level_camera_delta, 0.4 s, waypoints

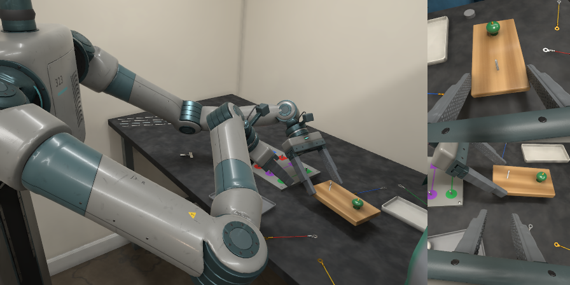R 199 477 791, 64 72 29, 41 0 -91, 42. L 347 549 860, 39 64 -67, -86 0 -50, 99. Base. Camera 617, 1 43 90, 100 -3 0

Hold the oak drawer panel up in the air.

R415552515500505501497 L503546500500499499490 B500500500
